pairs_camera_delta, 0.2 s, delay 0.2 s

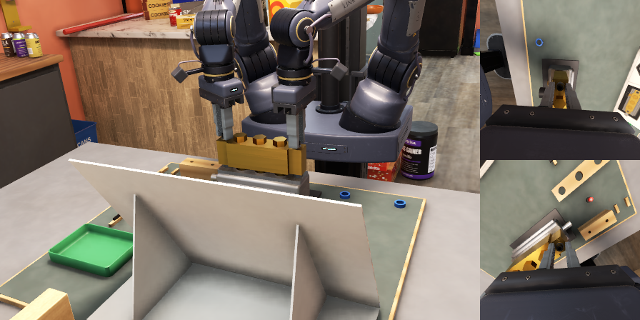R -34 -61 1059, 8 91 41, -53 -31 79, 21. L 115 -42 987, 7 91 41, -47 40 -79, 21. Base. Camera 542, -8 -91 -41

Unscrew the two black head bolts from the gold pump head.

R: position x=-1 y=+0 z=+0 rotation rx=+4.3 ry=+50.3 rz=+22.6 | L: position x=+1 y=+0 z=+0 rotation rx=+4.0 ry=+50.2 rz=+22.6 | base forward=+0 left=+0 turn_left=+0.0
